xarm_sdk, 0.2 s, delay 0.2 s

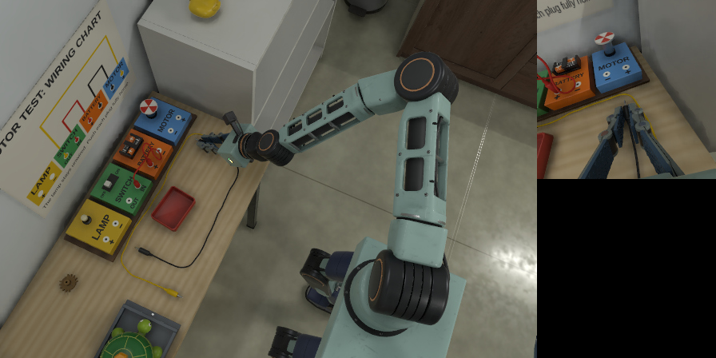R 554 -239 25, 72 -8 -69, -11 -99 0, 11. Base. Camera 237 204 1140, 10 -35 -93, -91 -40 5
arm.set_servo_cartesian([553.6, -238.7, 24.8, 179.9, -46.6, -6.0])
arm.set_gripper_position(71)
base.move(0.0, 0.0, 0.0)

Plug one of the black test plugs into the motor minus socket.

arm.set_servo_cartesian([553.7, -238.7, 52.8, 179.9, -46.5, -6.1])
arm.set_gripper_position(1)
base.move(0.0, 0.2, 0.0)
